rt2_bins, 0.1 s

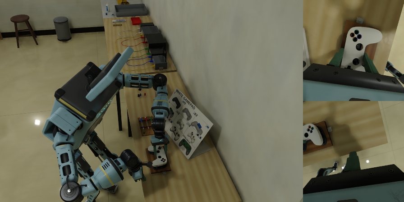R 513 -215 123, 31 17 -93, 49 -87 0, 0. L 519 43 53, 20 -29 -94, -83 -56 0, 57. Base. Camera 834 -958 1364, -28 72 -64, 93 38 2

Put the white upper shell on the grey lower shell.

0 128 128 128 128 128 128 255 128 128 126 128 128 128 141 128 128 128
